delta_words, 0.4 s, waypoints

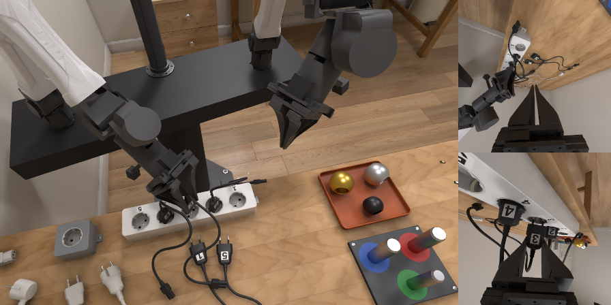R -97 546 246, 67 57 -48, 52 10 85, 28. L 92 400 293, -45 75 -48, 73 0 -69, 3. Camera 628, -2 83 56, 100 2 0

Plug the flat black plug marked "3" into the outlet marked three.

R left 1 down 13 near 1 tipleft 1 close 10 L right 0 tipaway 0
